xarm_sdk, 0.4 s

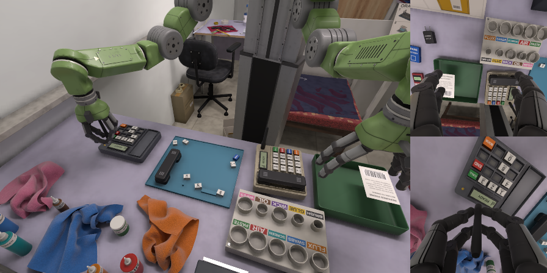R 615 -260 110, -1 1 -100, -77 64 1, 10, tips 18 -13 146, 18 13 146, -18 4 146, -18 -6 145. L 392 430 217, 0 0 -100, 42 -91 0, 126, tips 18 74 147, 18 -74 147, -18 -74 147, -18 74 147. Base. Camera 805 339 579, -57 -47 -68, -61 79 -3
right.set_servo_cartesian([614.7, -260.3, 110.1, 179.4, 0.0, -129.8])
right.set_gripper_position(66)
right.move_thumb(18.2, -13.2, 146.2)
right.move_index(18.4, 12.6, 146.1)
right.move_middle(-18.4, 4.4, 145.6)
right.move_ring(-18.4, -5.8, 145.4)
left.set_servo_cartesian([392.5, 429.6, 216.9, 179.9, -0.3, 24.9])
left.set_gripper_position(850)
left.move_thumb(18.4, 74.0, 146.6)
left.move_index(18.4, -74.1, 146.5)
left.move_middle(-18.4, -74.1, 146.5)
left.move_ring(-18.4, 74.1, 146.5)
base.move(0.0, 0.0, 0.0)

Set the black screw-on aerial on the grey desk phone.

right.set_servo_cartesian([622.6, -312.8, 73.1, 179.8, 0.0, -127.0])
right.set_gripper_position(0)
right.move_thumb(18.2, 2.6, 138.8)
right.move_index(18.4, -10.6, 135.0)
right.move_middle(-18.4, -17.5, 132.8)
right.move_ring(-18.4, 16.1, 133.5)
left.set_servo_cartesian([392.8, 429.0, 217.1, 179.9, -0.2, 24.9])
base.move(-0.1, 0.0, 0.0)
